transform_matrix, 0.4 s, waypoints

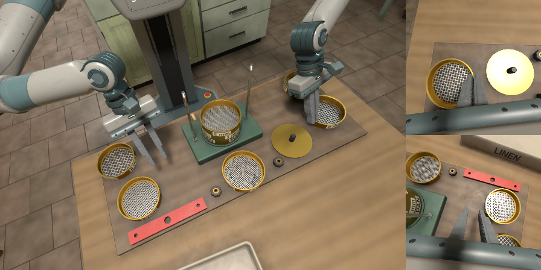R 628 -151 108, 40 9 -91, 22 -98 0, 26. L 648 349 43, 39 12 -91, 28 -96 0, 4. Base. Camera 944 -65 644, -53 9 -84, 33 94 -10
right matrix: 0.889 0.219 0.402 0.628 0.199 -0.976 0.091 -0.151 0.412 0.000 -0.911 0.108; gripper: 0.026
left matrix: 0.875 0.281 0.394 0.648 0.256 -0.960 0.117 0.349 0.411 -0.002 -0.912 0.043; gripper: 0.004
base: 0.000 0.000 0.000

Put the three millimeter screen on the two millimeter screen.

right matrix: 0.896 0.118 0.429 0.685 0.104 -0.993 0.055 -0.181 0.433 -0.005 -0.902 0.076
left matrix: 0.875 0.281 0.394 0.648 0.255 -0.960 0.118 0.349 0.411 -0.003 -0.911 0.043; gripper: 0.000
